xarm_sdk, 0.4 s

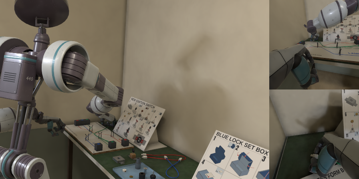R 887 69 800, 43 21 -88, 41 -91 -1, 10, tips 27 37 133, 26 79 135, 9 54 93. L 453 201 830, 14 -49 -86, -98 6 -19, 10, tips 24 -37 134, 26 -79 135, 8 -54 93. Base. Camera -975 -981 1481, 90 41 -17, 42 -91 6
right.set_servo_cartesian([886.7, 68.9, 799.9, -179.0, -28.4, 23.9])
right.set_gripper_position(68)
right.move_thumb(26.5, 36.8, 133.4)
right.move_index(26.0, 79.2, 135.1)
right.move_middle(8.6, 54.3, 92.9)
left.set_servo_cartesian([452.9, 200.7, 830.1, -167.7, -28.3, -99.2])
left.set_gripper_position(68)
left.move_thumb(24.2, -37.0, 133.5)
left.move_index(26.4, -79.4, 135.4)
left.move_middle(8.3, -54.4, 92.8)
base.move(0.0, 0.0, 0.0)

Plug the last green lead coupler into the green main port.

right.set_servo_cartesian([885.1, 70.6, 800.1, -179.7, -28.6, 24.7])
right.set_gripper_position(39)
right.move_thumb(24.0, 38.9, 132.7)
right.move_index(27.0, 74.2, 135.2)
right.move_middle(8.6, 54.4, 93.1)
left.set_servo_cartesian([453.2, 200.9, 830.6, -167.6, -28.3, -99.2])
left.move_thumb(24.3, -37.5, 132.9)
left.move_index(26.3, -79.6, 135.4)
left.move_middle(8.3, -54.4, 92.9)
